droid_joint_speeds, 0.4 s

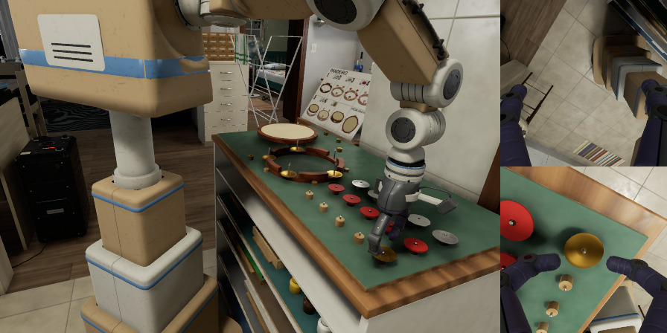R joints 83 122 -123 94 -51 2 -101, 8 -645 927, 0 0 -100, -95 31 0, 46, tips 0 -32 130, 0 31 130. L joints -10 147 23 125 -52 44 -111, 293 340 1244, 0 0 -100, 0 -100 0, 126, tips 0 75 146, 0 -74 147. Torso joints 643. Base. Camera -533 -633 1290, 81 43 -40, 47 -88 3

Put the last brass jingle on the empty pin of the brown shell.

[0.06, -0.05, -0.15, -0.07, 0.10, 0.01, -0.02, 0.63, 0.000, 0.000, 0.000, 0.000, 0.000, 0.000, 0.00, 0.00, 0.00, 0.00, 0.00, 0.00, 0.00, 0.00, 0.000, 0.000, 0.000, 0.000, 0.000, 0.000, 0.000, 0.000, 0.000, 0.000]
